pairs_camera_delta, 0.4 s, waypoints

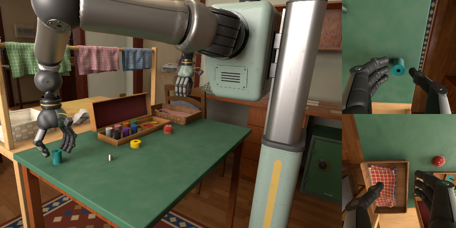R 78 -113 1220, -4 96 26, -52 20 -83, 69, tips 0 -44 145, 23 43 146, 0 43 147, -23 43 146. L -388 120 767, -4 96 28, -59 20 -78, 44, tips 0 31 145, 23 -31 146, 0 -30 147, -23 -31 146. Base. Camera 389, 4 -96 -27

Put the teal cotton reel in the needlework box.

R: position x=+0 y=+0 z=+0 rotation rx=-0.1 ry=+0.0 rz=+0.0 grip=+1 thumb thumb_x=+0 thumb_y=+0 thumb_z=+0 index index_x=+0 index_y=+0 index_z=+0 middle middle_x=+0 middle_y=+0 middle_z=+0 ring ring_x=+0 ring_y=+0 ring_z=+0 | L: position x=+0 y=+6 z=+2 rotation rx=+0.1 ry=+0.0 rz=+0.1 grip=-5 thumb thumb_x=+0 thumb_y=-2 thumb_z=+0 index index_x=+0 index_y=+2 index_z=+0 middle middle_x=+0 middle_y=+2 middle_z=+0 ring ring_x=+0 ring_y=+2 ring_z=+0 | base forward=+0 left=+0 turn_left=+0.0
